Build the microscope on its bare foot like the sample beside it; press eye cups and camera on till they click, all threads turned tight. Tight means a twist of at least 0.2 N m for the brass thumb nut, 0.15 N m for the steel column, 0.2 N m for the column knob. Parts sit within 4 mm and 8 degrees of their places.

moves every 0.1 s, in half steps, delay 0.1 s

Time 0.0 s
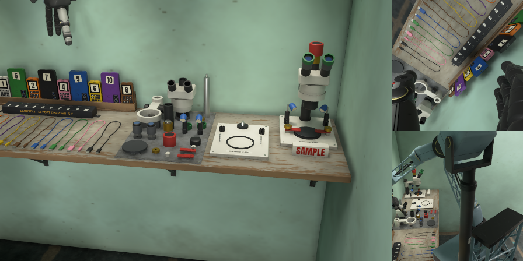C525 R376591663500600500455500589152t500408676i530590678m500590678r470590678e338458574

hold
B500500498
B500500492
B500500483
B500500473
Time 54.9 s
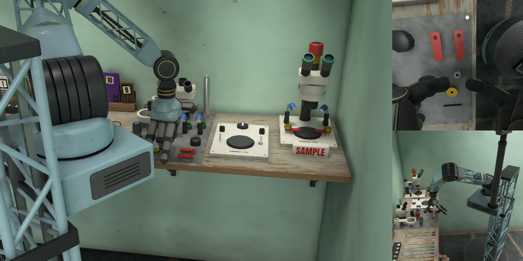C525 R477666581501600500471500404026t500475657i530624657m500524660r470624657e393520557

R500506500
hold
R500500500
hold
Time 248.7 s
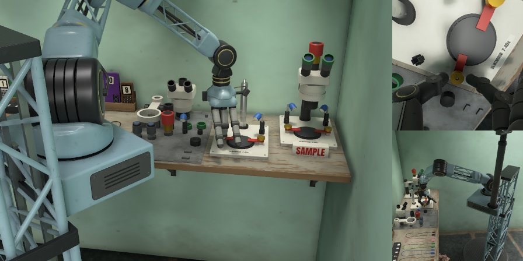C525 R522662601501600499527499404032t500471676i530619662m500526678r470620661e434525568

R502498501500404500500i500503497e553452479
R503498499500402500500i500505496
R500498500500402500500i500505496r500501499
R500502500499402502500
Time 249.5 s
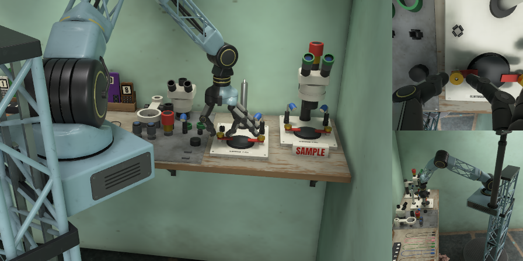C525 R522663601501600499599499485032t500471676i530624657m500526678r470624657e449513561

hold
hold
hold
R500498500500502500500t500503500m500497500
R500498500500504500500t500505500m500495500
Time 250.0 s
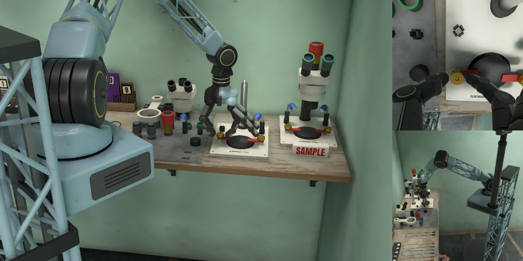C525 R522663601501600499599499484032t500471676i530625657m500526678r470624657e449513561

R500498500500506500500t500505500
R500500500500514500500t500505500m500495500
R501500498500544500500t500502499m500498499
R501500498500576500500t500505498i500497502m500492497r500497503
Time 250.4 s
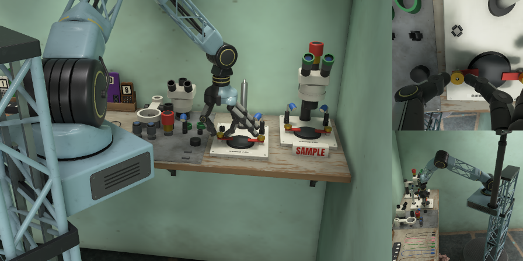C525 R522663601501600499598499479025t500474676i530625657m500523678r470624657e449513562

R499500497500594500500t500509497i500493506m500487495r500493506
R500500500500598500500t500510497i500493506m500486495r500493506
R500500500501598498500i500492506m500486495r500492506e453538519
R500498500501596498500t500510497i500492506m500486495r500492506
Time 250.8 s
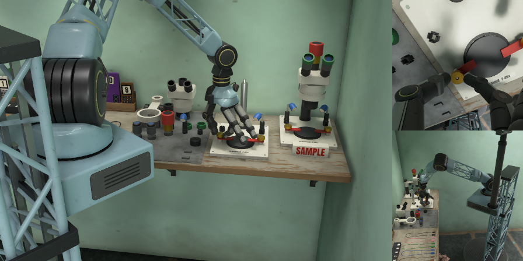C525 R522663601500600499570499428023t500475676i530619662m500521678r470619662e443518564

R500498500501594498500i500492506r500492506
R500498500500592500500i500492505r500492505e468532512
R501500498500592500500i500492505r500492505
R500500500500592500500i500492505r500492505
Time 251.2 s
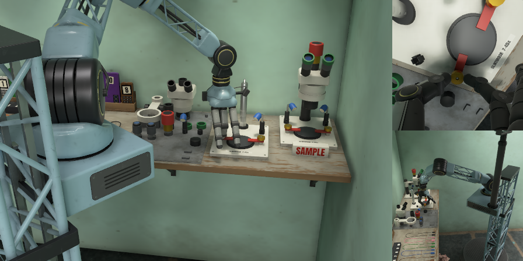C525 R522662601501600499511499401023t500475676i530610669m500521678r470610669e435525567

R501500498500594500500i500492504r500492505
R500498500500592500500
R498498499501590498500
R498500499501590498500i500495502r500499500
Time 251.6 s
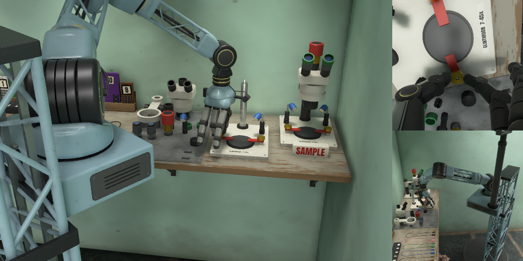C525 R522662601500600500442500419023t500476676i530599674m500521678r470600675e429531570

R500498500500590500500
R500500500500590500500e480530508
R500498500500590500500r500497501
R500498500500590500500
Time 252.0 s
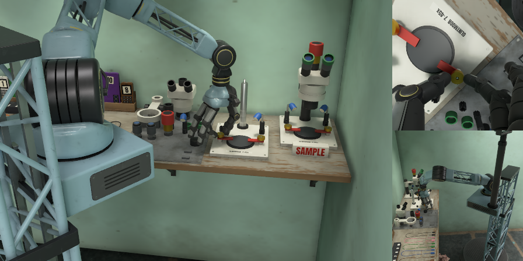C525 R522662602501600500405501468023t500475676i530595676m500521678r470599675e425537571

R500498500500570500500
R500500500500536500500r500497501
R498498499500510500500
hold
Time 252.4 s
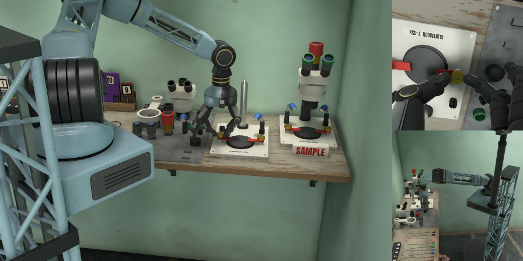C525 R522662602501600500400501508022t500475676i530595676m500521678r470595676e424539571

hold
R499500497500498500500t500507498m500490497
R501500498500492500500t500503499m500496499
R501498498500462500500t500499500m500501500
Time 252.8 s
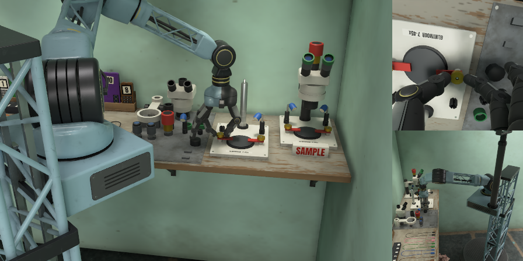C525 R522662602501600500400501507023t500475676i530595676m500521678r470594676e424539571

R499498497500430500500
R499498497500412500500t500499500m500501500e512480496
R500498500499410502500t500499500
R500498500499410502500t500497500m500503500
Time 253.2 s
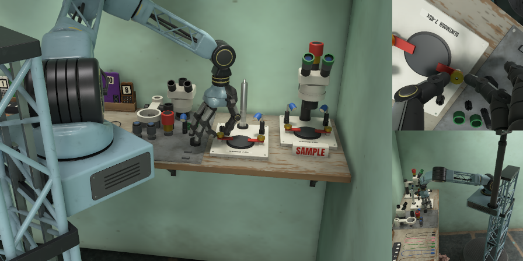C525 R522662601501600500411500454026t500473676i530595676m500523678r470594676e426535571

R502498501500410500500
R501498498500410500500
R501500498500410500500i500513493r500514493
R503500499500408500500i500517491m500501500r500520489e520476492
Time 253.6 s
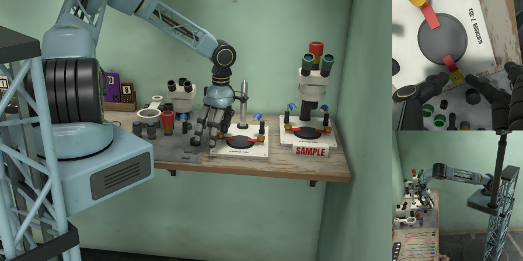C525 R522662601501600499456500410031t500471676i530597675m500525678r470597675e431529569

R503500499500408500500i500517490m500501500r500520488
R500500500500408500500i500515489r500516489
R499498502500406500500i500513490r500512491
R501498498499406502500
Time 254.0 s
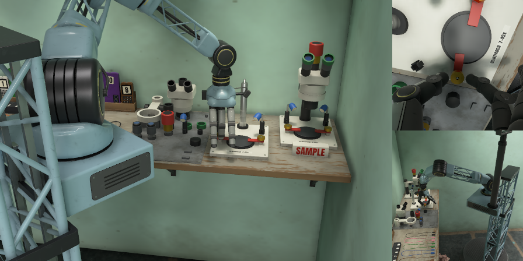C525 R522662601501600500511499401032t500471676i530616664m500526678r470619662e434526568

R501498498499406502500t500501500r500504497e547458481
R500500500500404500500i500503498e555452478
R502498501500402500500r500501499
R500500500500402500500i500501499
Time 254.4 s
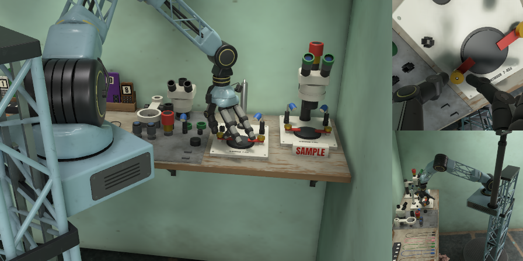C525 R522662601501600499576499435032t500471676i530625657m500526678r470623659e445515563

R500502500500402500500r500502498
R502502501500420500500
R502500501499456502500i500504497
R500500500i500503497r500503497
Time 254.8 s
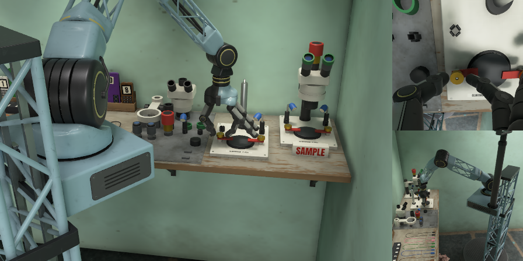C525 R523663601501600499599499483031t500472676i530622660m500526678r470623659e451512561

Ri500503497r500503497
hold
Rt500502500m500499500r500502498
Rt500506500m500495500
R500498500500504500500
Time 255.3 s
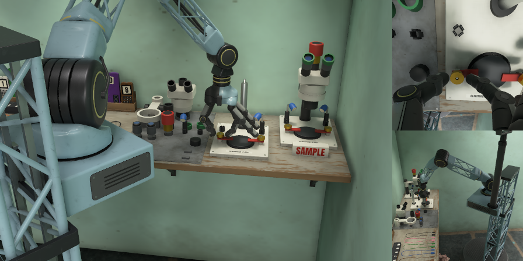C525 R523663601500600499599500483030t500472676i530624657m500526678r470622659e452511560

R500498500500506500500t500506500m500495500
R500498500500512500500t500500499m500495500
R500500500500542500500t500504498i500499501m500495498r500502498
R501500498501576498500t500508497i500493506m500490496r500499501
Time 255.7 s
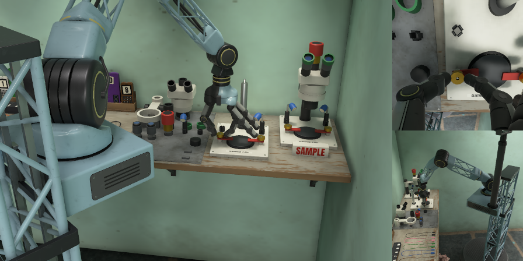C525 R522662601500600499598500479024t500475677i530624657m500522679r470622660e451512561

R501500498501596498500t500511497m500488495r500495504
R501500498500600500500t500511497i500492506m500487495r500492506
R501500498500598500500t500510497i500492506r500491506e454538520
R501500498500596500500i500492506r500492506e447544521
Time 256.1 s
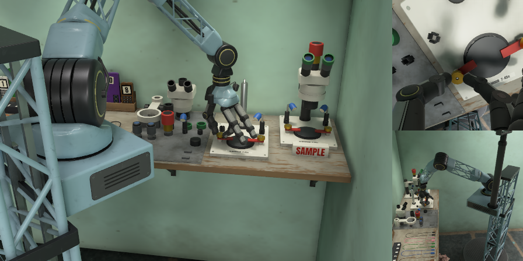C525 R522662601500600499570499428020t500477676i530618663m500521678r470616664e444516564

R499500497501594498500i500492505r500492505
R499500497500592500500i500492505r500492505
R499500497500592500500i500492505m500487495r500496503
R498500499498592499500i500492505r500495503
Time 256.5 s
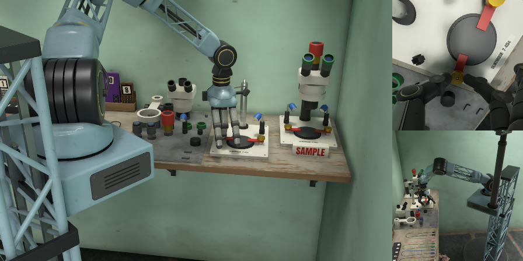C525 R522662601500600500503500400020t500477676i530607670m500520677r470605672e435525568

R498500499498594499500i500492505r500497501
R498500499500592500500i500494503r500501499
R498500499500590500500r500499500
R498500499500590500500r500496502
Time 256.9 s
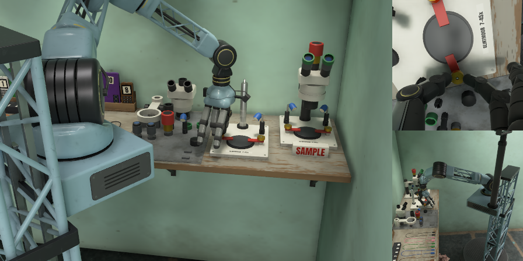C525 R522662601500600500442500419020t500477676i530598675m500520677r470603673e430530569

R498500499500590500500i500498500r500496502
R500500500500590500500i500498501r500496502
R499500502500588500500e478530507
R499500502500588500500
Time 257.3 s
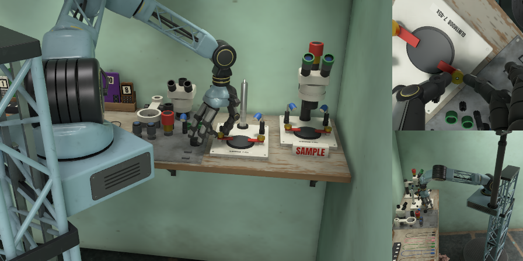C525 R522662601501600500405500469020t500477676i530596676m500520677r470599675e426535571

R497500501500570500500i500499500r500498501
R499500502500538500500
hold
hold
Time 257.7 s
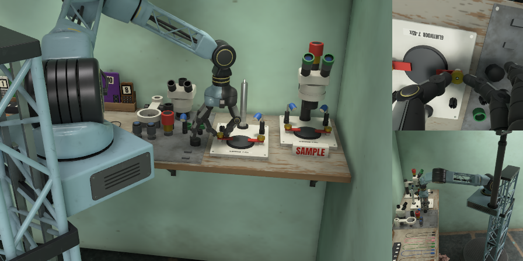C525 R522662601501600500400501508020t500477676i530594676m500520677r470597676e424538571

hold
Rt500505498m500493498
R498500499500492500500t500499500m500499500
R498500499500462500500m500501500
R500498500500430500500
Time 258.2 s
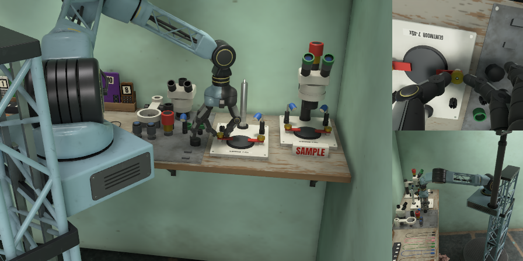C525 R522662601501600500400501499023t500475676i530595676m500521678r470597676e424538571

R500498500499412502500t500500499m500501500
R501498498499408502500t500499500m500501500e517478495
R501500498500408500500t500497500m500504500
R501500498500408500500t500497500
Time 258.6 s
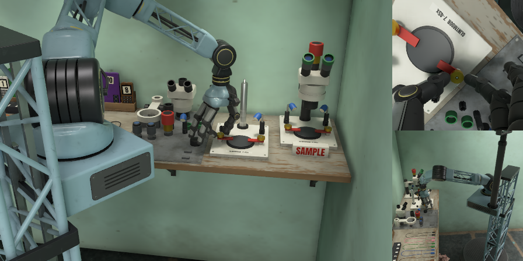C525 R522662601500600499415500447026t500474676i530595676m500523678r470597676e427534570

R501498498500410500500
R503500499500410500500i500514493r500514492
R502498501500410500500i500520489r500520488
R503500499500408500500i500520488r500520487
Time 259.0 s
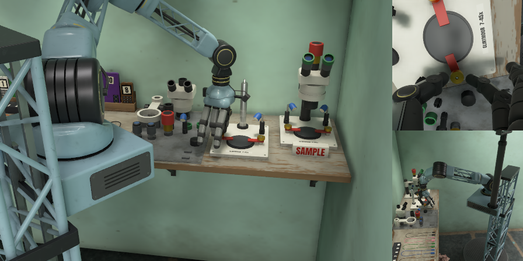C525 R522662601501600499471500404032t500471676i530606671m500526678r470608670e432527568

R500498500499408502500i500516489r500513490
R501500498499406502500i500511491r500509492
R500500500500406500500i500507494r500506495e540464485
R500500500500406500500i500503497r500504496e551454478
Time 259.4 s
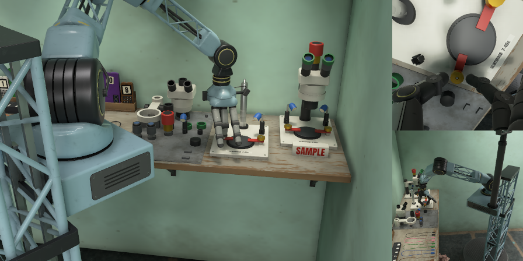C525 R522662601500600499527499404032t500471676i530621660m500526678r470621660e437523567

R502498501500404500500i500505496r500502498
R502498501500402500500
R500500500500400500500
R500500500499400502500i500501499
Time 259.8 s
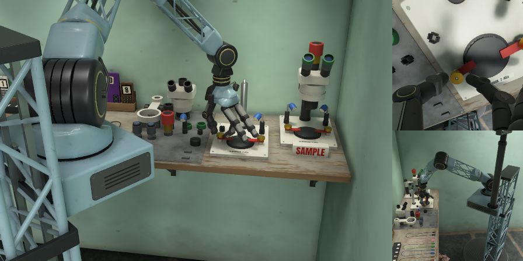C525 R522662601501600499582499442032t500471676i530624657m500526678r470624657e446515563

R503500499499420502500
R502500501500458500500
R497500501500488500500
hold
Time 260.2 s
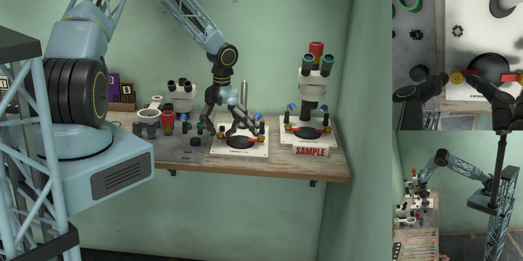C525 R523662601501600499599499484032t500471676i530625657m500526678r470624657e453510560

hold
hold
hold
R501502498500502500500t500504500m500497500
R501502498500504500500t500506500m500496500
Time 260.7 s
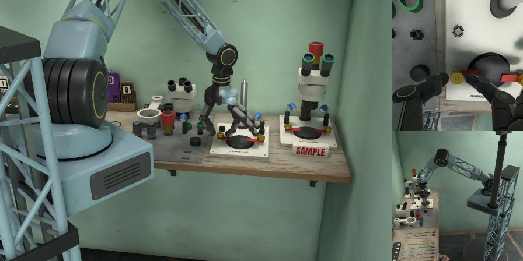C525 R523662601501600499599499484032t500471676i530625657m500526678r470624657e453511560

R499502497500506500500m500496500
R498500499500514500500t500501500m500496500
R501500498500546500500m500499500
R501500498500580500500t500505498i500499501m500495498r500499501
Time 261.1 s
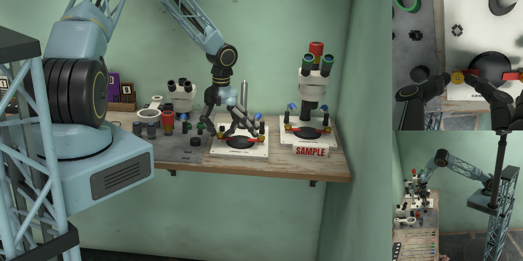C525 R522663601501600499598499479025t500475676i530625657m500523678r470624657e452511560

R500500500500598500500t500509497i500495504m500490496r500496504
R500500500501598498500t500512496i500493506m500486495r500493506
R500500500501598498500i500493506r500492506
R500500500501598498500i500492506r500492506e450540520
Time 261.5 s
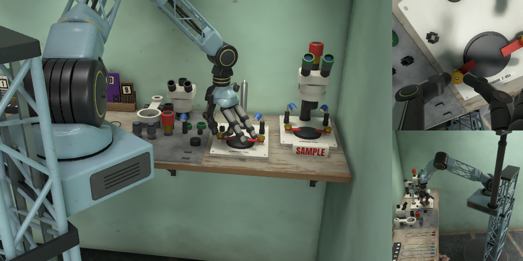C525 R522663601501600499562499421021t500476676i530619661m500520677r470619661e443517564

R500500500500596500500i500492506r500492506
R500500500500594500500i500492506r500492505
R501498498500594500500i500492505r500492505e465532513
R501500498501594498500i500493505r500492505
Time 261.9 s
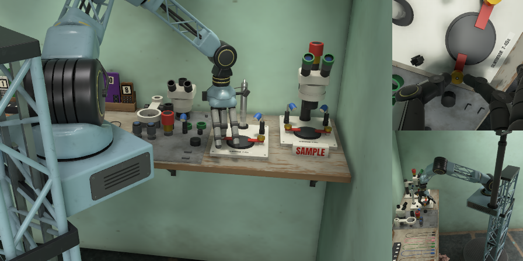C525 R522663601500600500499500400021t500476676i530611668m500520677r470609668e436524567

R500500500501592498500r500492505
R500500500500592500500i500496502r500492505
R500500500500594500500i500502499r500492504
R500500500500592500500i500502498
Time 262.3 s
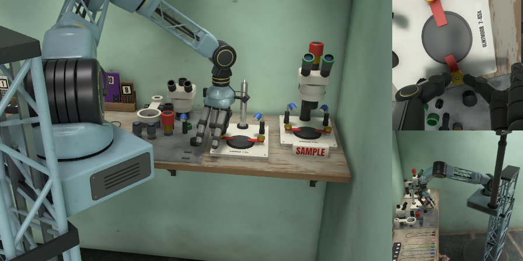C525 R522663601500600500439500421021t500476676i530604673m500520677r470600674e430530569

R500500500500590500500i500499500
R500500500500590500500
R500500500500590500500i500495503r500498501
R498498499500588500500i500495503e478530507
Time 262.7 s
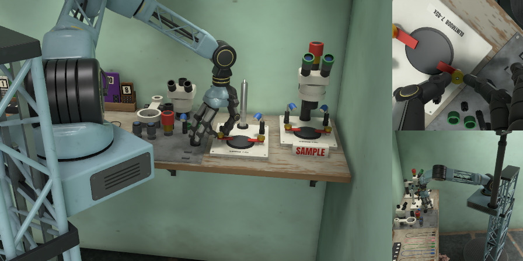C525 R522663602501600500404501473021t500476675i530603672m500520677r470596676e427535571

R500500500500562500500
hold
hold
hold
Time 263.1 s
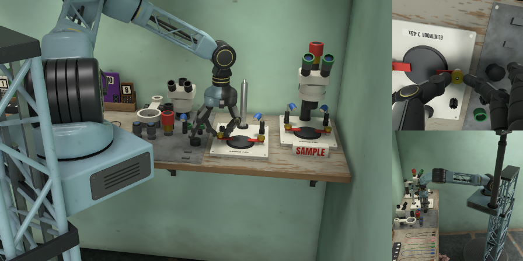C525 R522663602501600500400501508021t500476675i530599675m500520677r470594676e425538571

Rt500506499m500493498
R498498499500492500500t500501500m500499500
R499498497500462500500t500499500m500501500
R499498497500430500500
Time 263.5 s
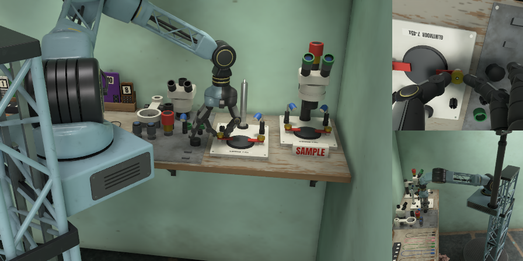C525 R522662602501600500400501506022t500476676i530599675m500521677r470594676e425538571

R501498498500412500500t500500499m500501499
R500498500500410500500t500500499m500501500
R500500500500410500500t500498499m500503500
R501500498500410500500
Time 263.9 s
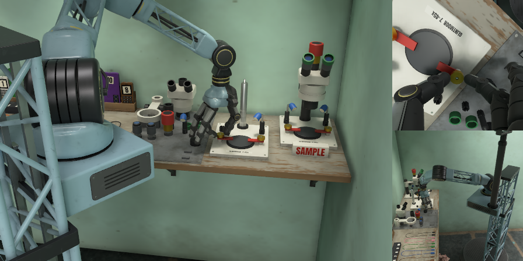C525 R522662601501600500415501447026t500474676i530599675m500523677r470594676e429531570

R501500498499410502500i500503498m500502500r500504498
R503498499499408502500t500499500i500514492m500501500r500516491
R503498499500406500500i500519487m500501501r500520489
R500498500500406500500t500499501i500517488r500520488e521474490
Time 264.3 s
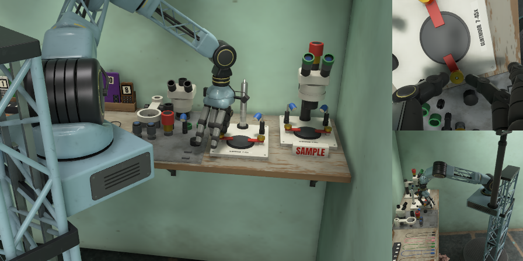C525 R522662601500600499456500410030t500472675i530604673m500525677r470599674e433527568

R501498498500406500500i500510492r500515489
R502500501500406500500m500501500r500510492e537466486
R502500501500404500500i500507494e555450478
R502500501500402500500r500503497
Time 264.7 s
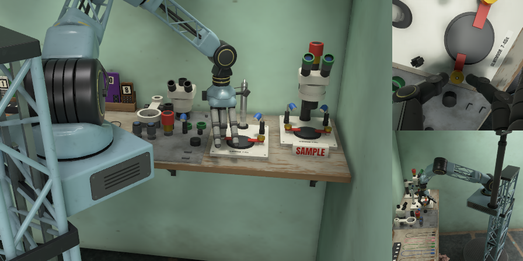C525 R522662601501600499521499402032t500471676i530620661m500526678r470621660e438521566

R502498501500402500500i500503497
R500500500499402502500r500501499
R500500500499400502500r500504496
R503500499500400500500i500503497
